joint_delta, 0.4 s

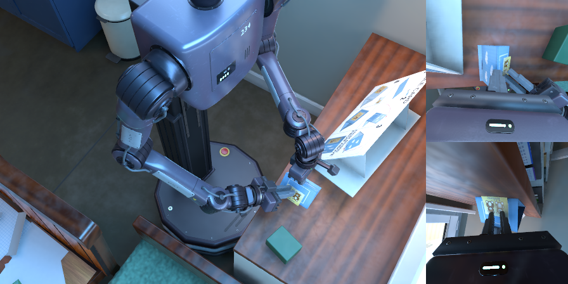R joints -17 11 -19 79 -36 1 -31, 357 17 44, 46 77 -44, -89 38 -25, 12. L joints -11 4 -28 99 3 -81 26, 371 57 82, 9 -7 -99, 3 -100 7, 0. Torso joints 881. Base. Camera 567 -520 1425, -33 33 -88, 75 66 -4

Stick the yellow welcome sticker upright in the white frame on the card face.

R571492499453486491522499 L499501496498501501502501
